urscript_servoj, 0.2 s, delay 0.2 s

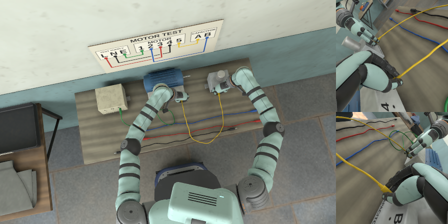R joints 54 50 -43 62 131 -93 -52, 542 -271 65, 0 0 -100, -1 100 0, 8, tips 12 29 104, 18 50 105, 4 50 106. L joints 68 10 -46 51 101 -78 -30, 541 -71 65, 0 0 -100, 0 100 0, 5, tips 16 -31 104, 18 -48 105, 4 -50 106. Torso joints 279. Base. Camera 196 33 1485, 21 -1 -98, -20 -98 -3
servoj([0.9438, 0.8676, -0.7479, 1.0809, 2.2868, -1.6243, -0.9050]) # right
rq_move(231) # right
set_thumb([0.012, 0.029, 0.104]) # right
set_index([0.018, 0.050, 0.105]) # right
set_middle([0.004, 0.050, 0.106]) # right
servoj([1.1841, 0.1752, -0.8080, 0.8916, 1.7633, -1.3697, -0.5164]) # left
rq_move(239) # left
set_thumb([0.016, -0.031, 0.104]) # left
set_index([0.018, -0.048, 0.105]) # left
set_middle([0.004, -0.050, 0.106]) # left
set_torso([0.279])
set_base([0.000, 0.000, 0.0000])

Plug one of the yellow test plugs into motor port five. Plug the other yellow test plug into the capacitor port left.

servoj([0.9367, 0.8749, -0.7467, 1.0984, 2.2856, -1.6196, -0.8991]) # right
rq_move(255) # right
set_thumb([0.014, 0.037, 0.102]) # right
set_index([0.018, 0.046, 0.104]) # right
set_middle([0.003, 0.046, 0.104]) # right
servoj([1.1855, 0.1748, -0.8073, 0.8898, 1.7643, -1.3698, -0.5181]) # left
rq_move(255) # left
set_thumb([0.015, -0.035, 0.103]) # left
set_index([0.018, -0.046, 0.104]) # left
set_middle([0.003, -0.048, 0.105]) # left
set_base([0.000, 0.000, 0.0001])
